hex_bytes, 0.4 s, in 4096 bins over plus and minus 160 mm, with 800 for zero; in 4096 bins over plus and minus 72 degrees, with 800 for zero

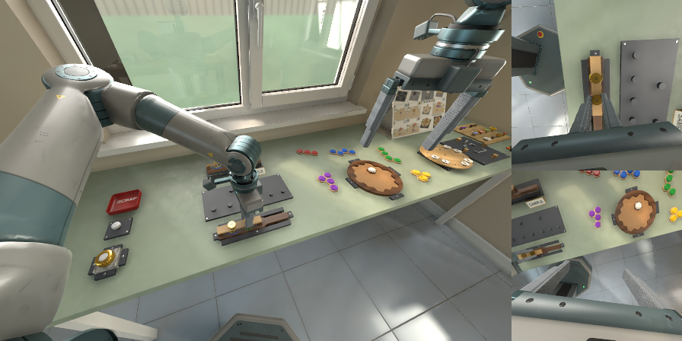R 325 218 334, 0 100 0, 100 0 -9, 128. L -29 488 300, 0 100 0, -41 0 91, 23. Camera 539, 0 67 74, 100 0 0

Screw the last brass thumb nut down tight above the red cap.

8008018008008008000008007FF8078027FFA0AE63
